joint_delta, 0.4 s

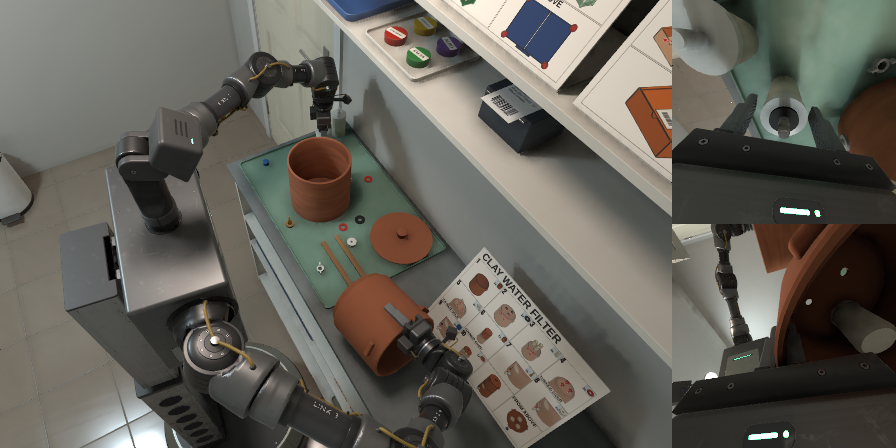R joints 77 51 -111 90 -5 62 -35, 478 -184 210, -27 95 -15, 2 -15 -99, 8. L joints 89 42 -127 43 -61 26 -100, 585 577 89, 0 0 -100, -30 -95 0, 72. Torso joints 854. Base. Camera 152 -627 1317, 22 54 -81, 93 -36 1

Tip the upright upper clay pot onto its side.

R453504531461533553510492 L500502501503501498500500 B500500500
